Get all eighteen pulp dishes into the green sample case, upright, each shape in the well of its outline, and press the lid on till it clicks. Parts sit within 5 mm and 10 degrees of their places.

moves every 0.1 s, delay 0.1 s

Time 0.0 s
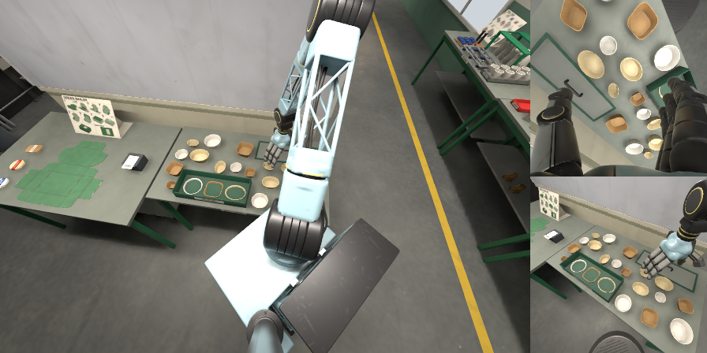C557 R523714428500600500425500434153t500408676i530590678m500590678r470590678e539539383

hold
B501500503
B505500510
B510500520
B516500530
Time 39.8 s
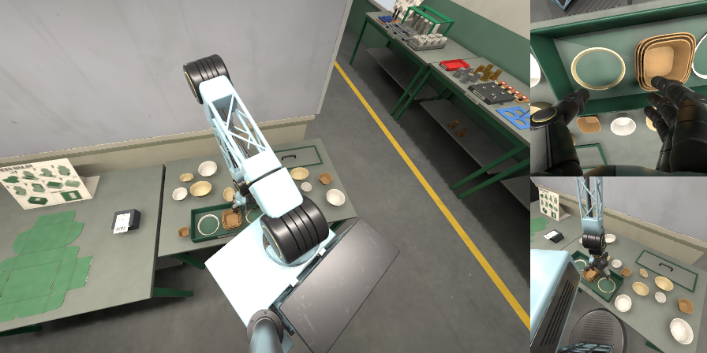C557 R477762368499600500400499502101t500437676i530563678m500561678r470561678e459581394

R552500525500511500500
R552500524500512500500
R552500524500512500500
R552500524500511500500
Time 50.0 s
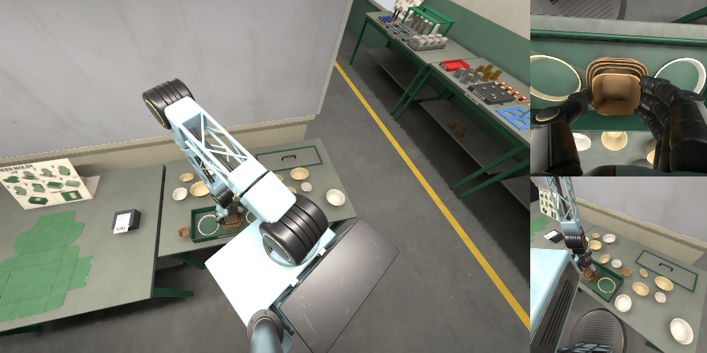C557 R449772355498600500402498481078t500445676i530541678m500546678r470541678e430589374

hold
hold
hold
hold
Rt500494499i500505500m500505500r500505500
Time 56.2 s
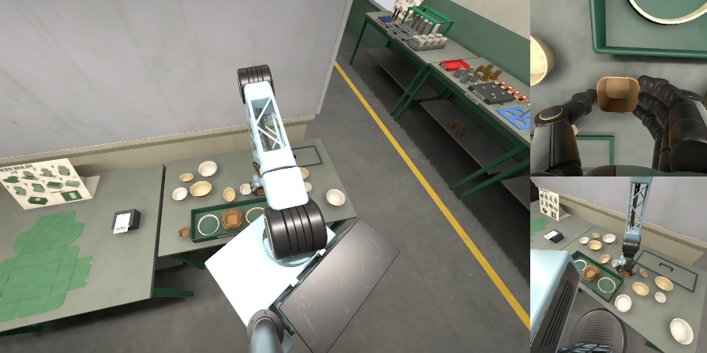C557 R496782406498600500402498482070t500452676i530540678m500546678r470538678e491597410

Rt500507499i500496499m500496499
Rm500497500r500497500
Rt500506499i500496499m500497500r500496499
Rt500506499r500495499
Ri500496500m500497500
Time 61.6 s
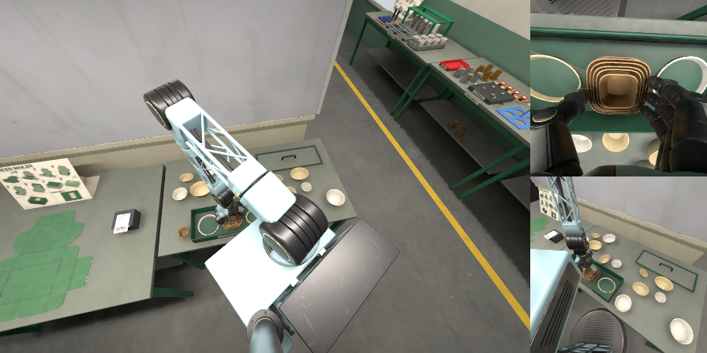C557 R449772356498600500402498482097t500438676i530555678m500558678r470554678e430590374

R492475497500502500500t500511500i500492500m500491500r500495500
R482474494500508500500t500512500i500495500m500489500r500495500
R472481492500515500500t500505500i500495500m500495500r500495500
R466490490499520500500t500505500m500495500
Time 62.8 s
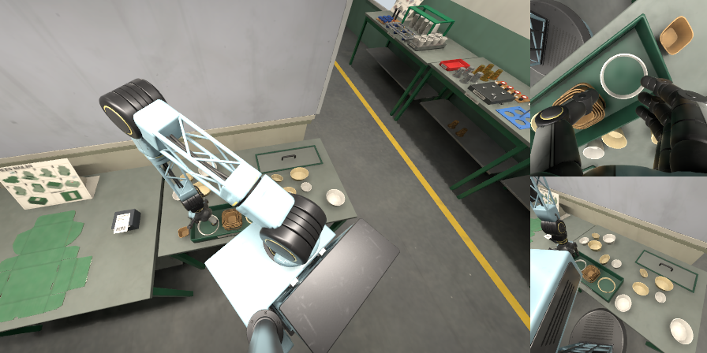C557 R415762346498600501411498546069t500453676i530545678m500545678r470545678e418577353

R464500489500520501500i500500501
R464499490500520501500
R464499490500520500500
R463500489500520500500
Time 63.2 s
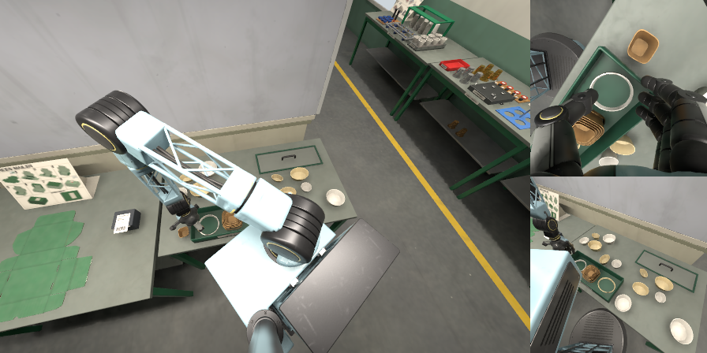C557 R400762341498600501428498570069t500452676i530545678m500545678r470545678e412577340

R464502489500519500500
R465504489501519500500
R467508490501519500500e481515450
R472514491500515501500e484521461
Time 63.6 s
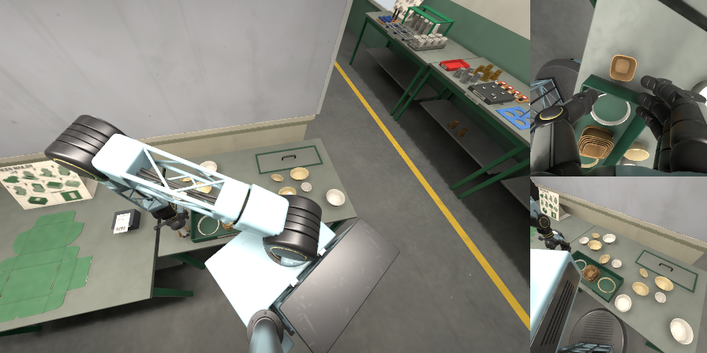C557 R385763337499600502451498587069t500452676i530545678m500545678r470545678e404580322

R480517494500509501500e489521477
R491513498500504500500e494515491
hold
hold
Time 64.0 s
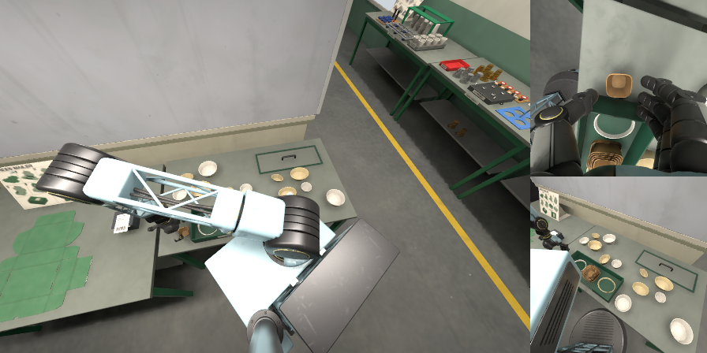C557 R378769335499600502462498592069t500452676i530545678m500545678r470545678e399588310

hold
hold
R501511502
R502522503
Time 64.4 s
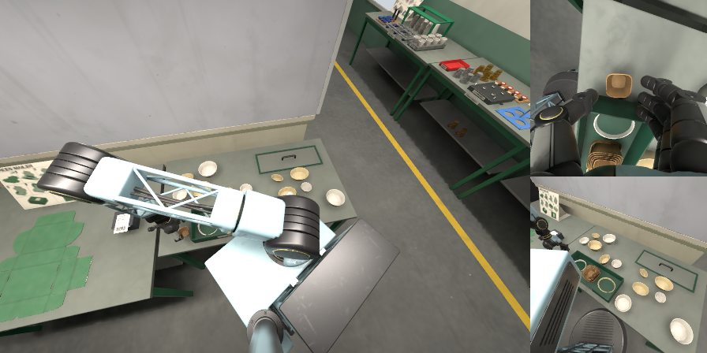C557 R378769335499600502461498592069t500452676i530545678m500545678r470545678e399588310

R503528504
R501525503501500501500
R501519501
R501513500
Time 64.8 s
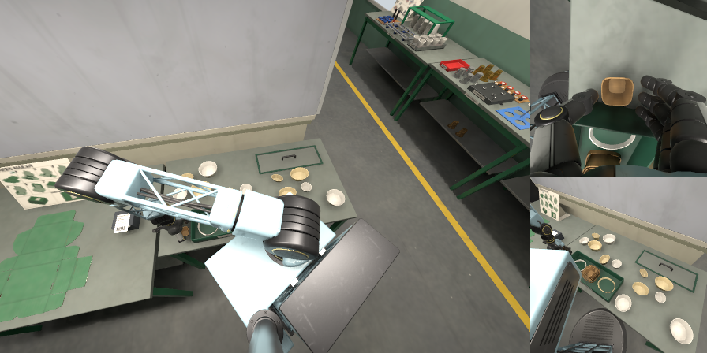C557 R379780336499600503461497592069t500452676i530545678m500545678r470545678e397596314

R500506501
R500502500
hold
hold
Rt500506501m500496501
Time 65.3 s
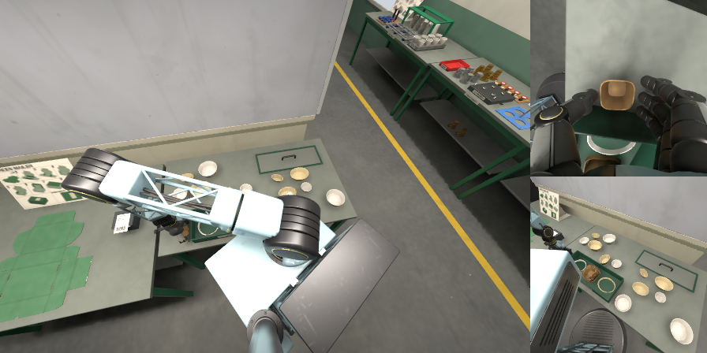C557 R379782337499600503461497592069t500452676i530545678m500545678r470545678e397599316

Rt500503502m500498501
Rt500503502m500498501
Rt500503502m500498501
Rt500505501
Rt500506501m500498501
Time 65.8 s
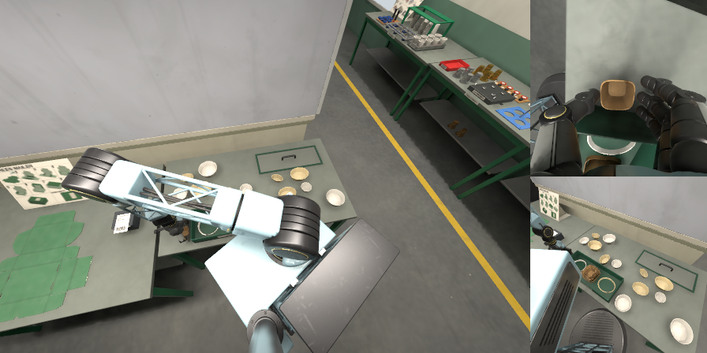C557 R379782337498600503461497592063t500456678i530545678m500542679r470545678e397599316

Rt500507500m500498501
Rt500507500m500498501
Rt500508500
Rm500497501
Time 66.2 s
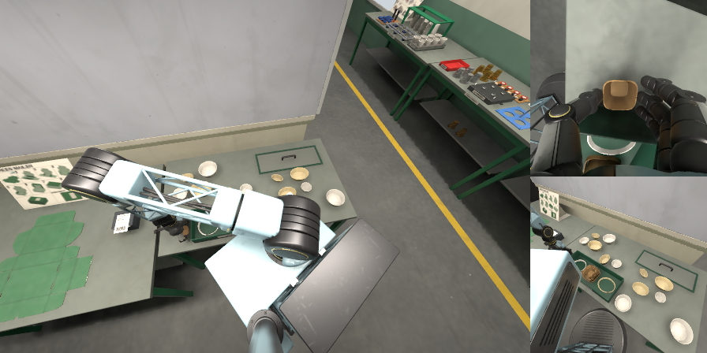C557 R379782337498600503461497592056t500462679i530545678m500541681r470545678e397599316

hold
Rt500504499m500495500
R500498500
R500488500
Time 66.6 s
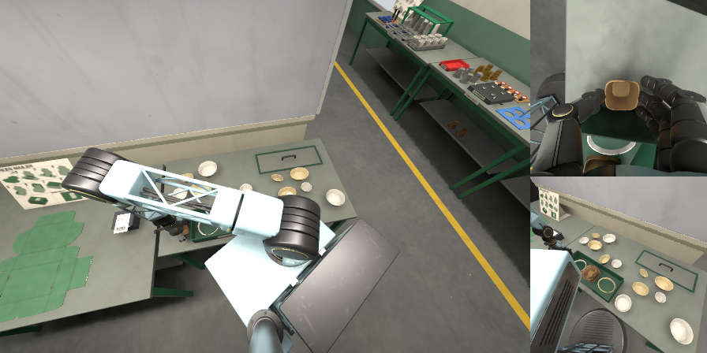C557 R379782337498600503461497592054t500466679i530545678m500543682r470545678e397599316

R501476500
R503462501
R509455502
R522457506500501499500
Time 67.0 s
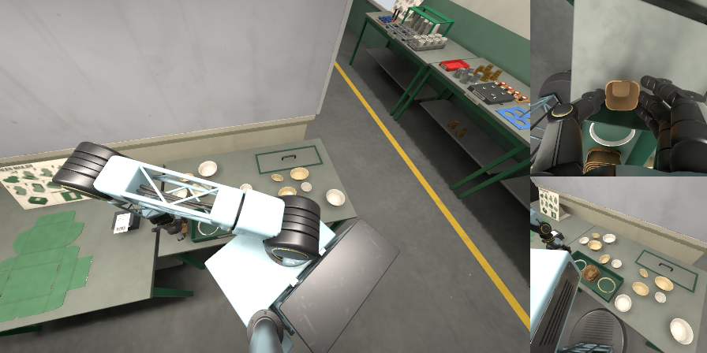C557 R379773337498600503461497592054t500466678i530545678m500543682r470545678e399591315

R537465510499502499500
R545480513499503499500
R545492514499504500500
R545499512500504499500
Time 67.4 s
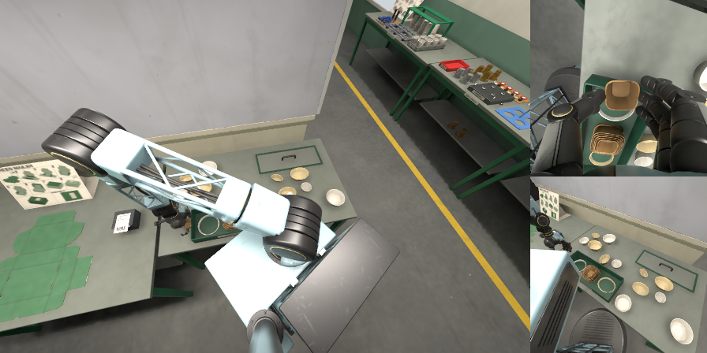C557 R391759340498600503464497593053t500466678i530545678m500543682r470545678e407575326

R545500512500504499500
R547500512499504499500e527499551
R552500515499505500500e529501551
R555500516499505500500
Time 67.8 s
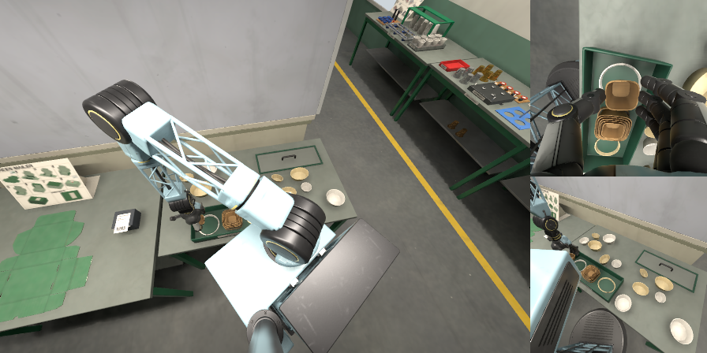C557 R410759345499600503469497595053t500466678i530545678m500543682r470545678e417574348

R557500515499505500500
R558501515499506500500
R556503515500506500500
R551507514500505499500
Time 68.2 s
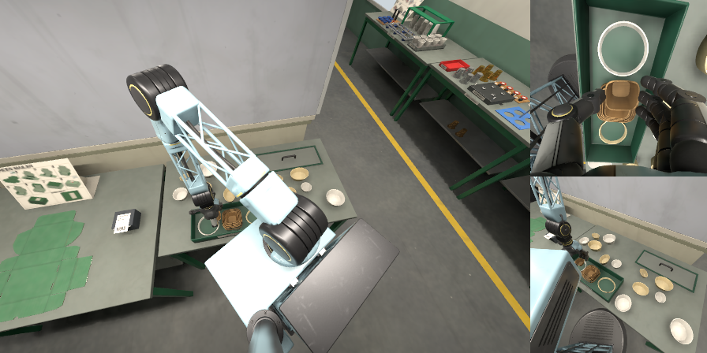C557 R433759351499600502476498597053t500466678i530545678m500543682r470545678e433575370

R537514509
R523519506500502500500
R511515502
hold
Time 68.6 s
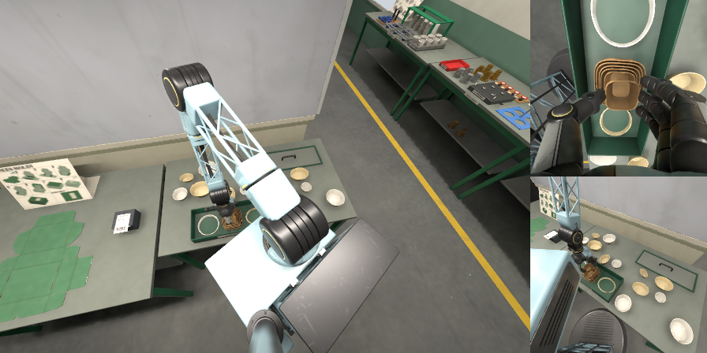C557 R449764355500600502481498598053t500466678i530545678m500543682r470545678e444583385

hold
hold
hold
hold
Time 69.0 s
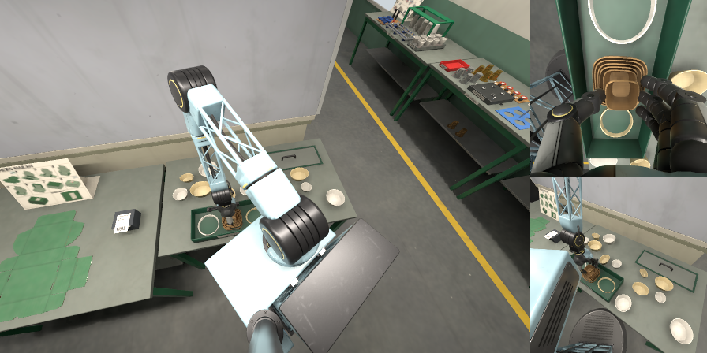C557 R450765355500600502481498598053t500466678i530545678m500543682r470545678e445585386

hold
R500505499
R501511498
R501514498
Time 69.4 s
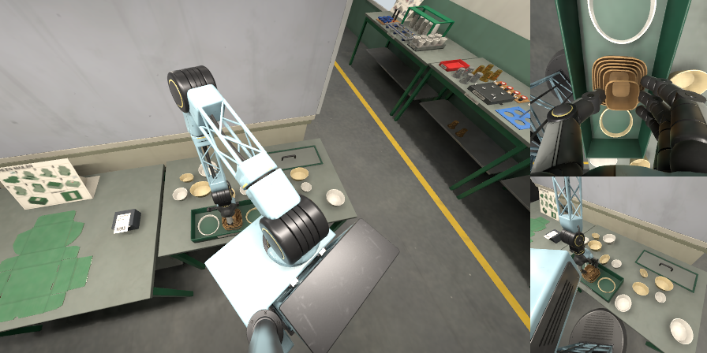C557 R450766355500600502482498598053t500466678i530545678m500543682r470545678e445585386

R500512498500501500500
R500508498
R501505499
hold
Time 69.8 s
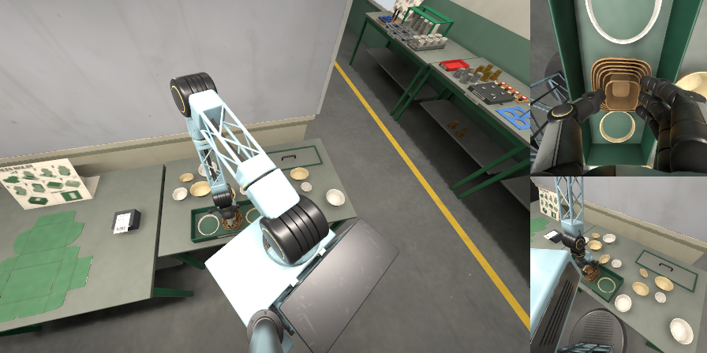C557 R450771354500600502482498598053t500466678i530545678m500543682r470545678e444591387

R500501500
hold
hold
Rt500494500m500506500
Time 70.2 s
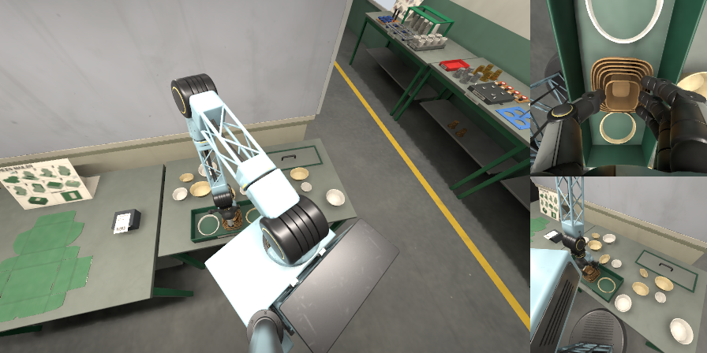C557 R450772354500600502482498598053t500466678i530545678m500543682r470545678e444592388

Rt500493500
Rm500506500
Rt500495499m500506500
Rm500503499
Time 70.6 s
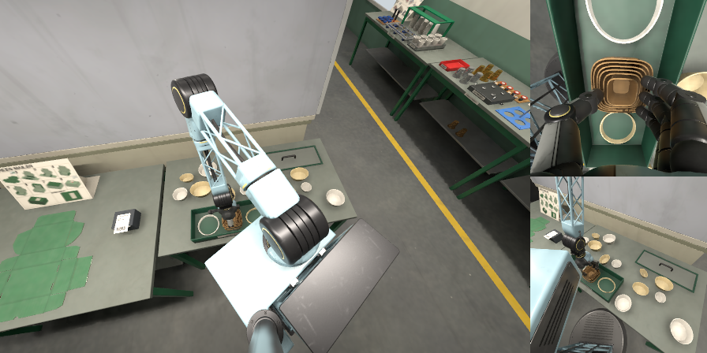C557 R450771354500600502482498598064t500461678i530545678m500548682r470545678e444592388

Rt500497498m500502499
Rt500497498m500502499
Rt500496499m500502499
Rt500497499m500502499
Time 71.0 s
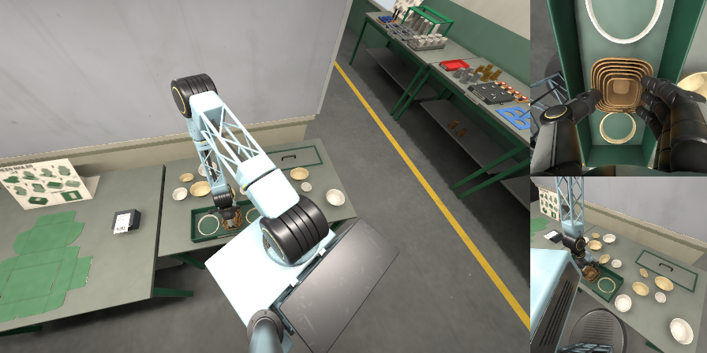C557 R450771354500600502482498598070t500458677i530545678m500551681r470545678e444592388

Rm500502499
Rm500502499
Rm500503499
R500498501t500495500i500503500m500494498r500503500
R497488503t500492500i500506500m500497499r500506500
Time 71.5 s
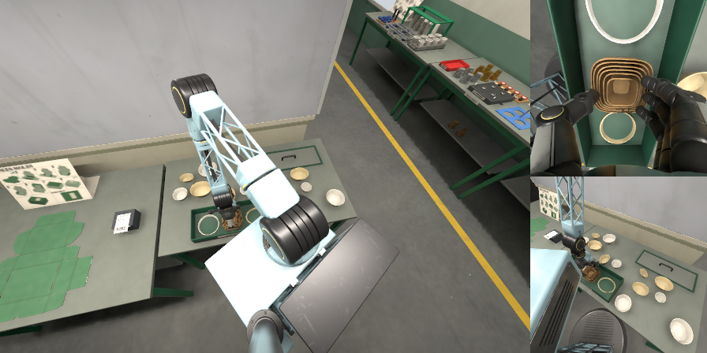C557 R450771354500600502482498598076t500455676i530545678m500554679r470545678e444592388

R492478507t500489500i500509500m500501499r500510500
R482477517t500488500i500511500m500508500r500511500
R472483527t500487500i500512500m500511500r500512500
R463491534500499500500t500487500i500512500m500512500r500512500
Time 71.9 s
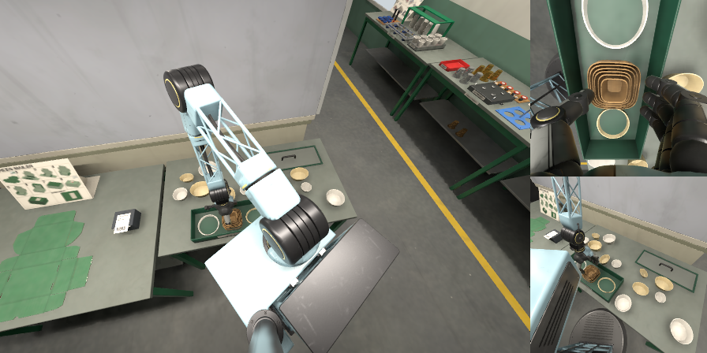C557 R445764359499600502482498598088t500444676i530555679m500555679r470555678e443583384

R460497536t500487500i500512500m500511500r500512500
R460499536t500487500i500512500m500511500r500512500
R460499537t500487499i500512499m500511499r500512499
R460499537500499500500i500509499m500509499
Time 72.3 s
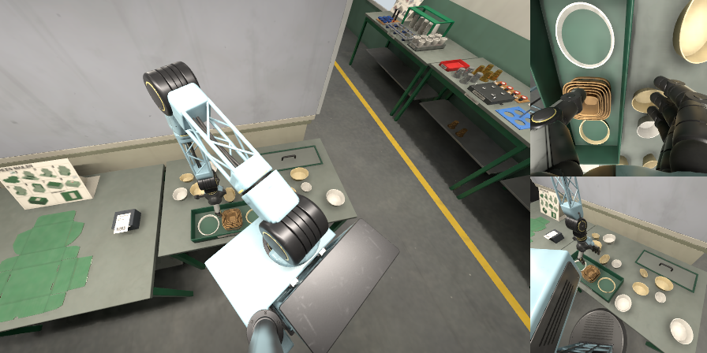C557 R429763373499600502482498598116t500429676i530569679m500569679r470569679e436577375

R460500537t500494500
R460500537m500503500
R460500537r500501500
R461500537
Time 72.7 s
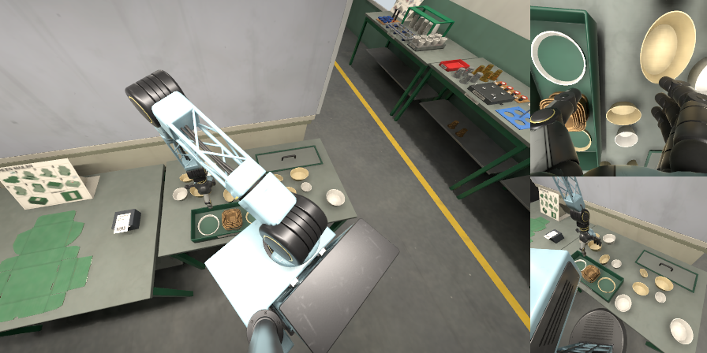C557 R413763389500600501481499598131t500422676i530576678m500576678r470575678e427579366

R461501537500499500500
R464505534
R468509530
R477514522
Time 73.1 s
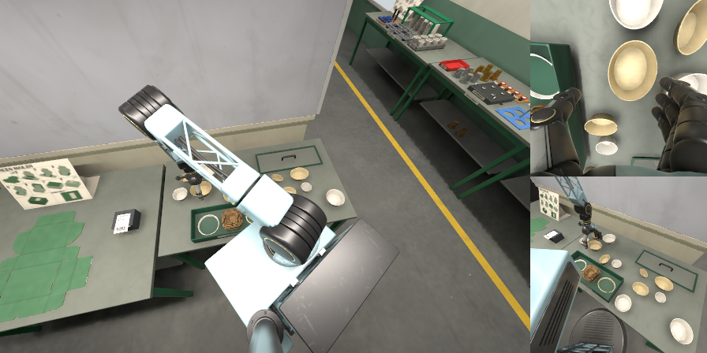C557 R398764403500600500480500598132t500422676i530576678m500576678r470576678e420587361

R485516514
R494512505
hold
R500500500
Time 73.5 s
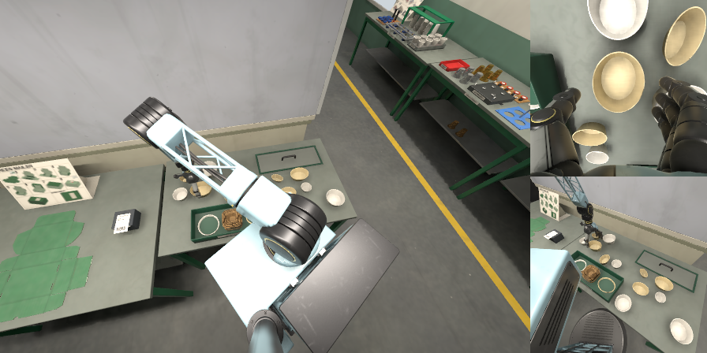C557 R392769408500600501480499598132t500422676i530576678m500576678r470576678e418596361

hold
hold
R501510501t500504500i500496500m500496500r500496500
R501519501t500506500i500494500m500495500r500494500
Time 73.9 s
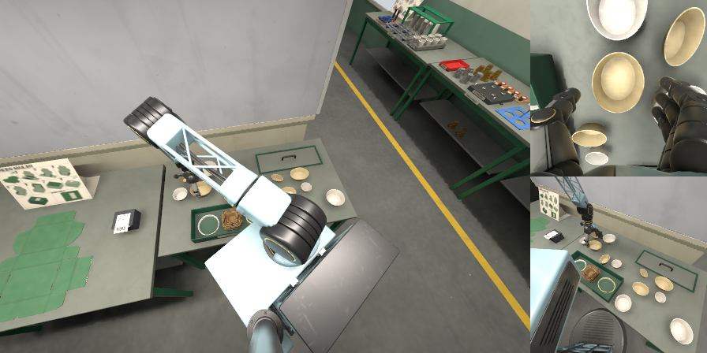C557 R392769408500600501480499598132t500422676i530576678m500576678r470576678e418596361

R502524501m500495500
R500520502501500500500i500494500m500495500r500494500
R501516501i500494500m500495500r500494500
R500511500t500502500i500494500m500495500r500494500
